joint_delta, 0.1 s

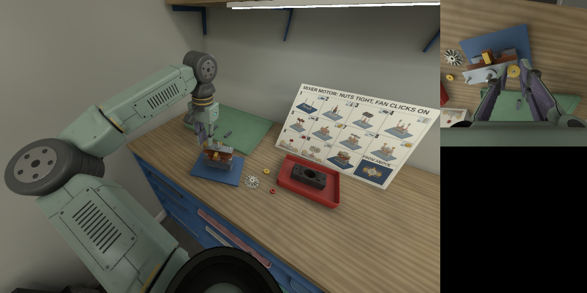R joints -66 105 68 106 69 106 161, 658 79 1003, 0 0 -100, 45 89 0, 23. Torso joints 613. Base. Head 3 42. Camera 239 5 1349, 74 4 -67, 5 -100 0

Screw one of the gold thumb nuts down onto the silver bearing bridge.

R501500500499501499503510 B500500500
